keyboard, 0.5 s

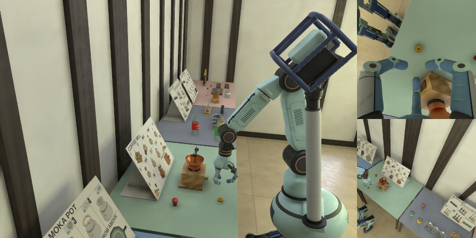R 230 755 1142, 0 100 0, -98 0 19, 39, tips 0 -28 132, 24 14 133, -24 14 133. Base. Camera 855, 1 36 93, 100 -3 0

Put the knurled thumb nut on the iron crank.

> a2 f30 s12 q41
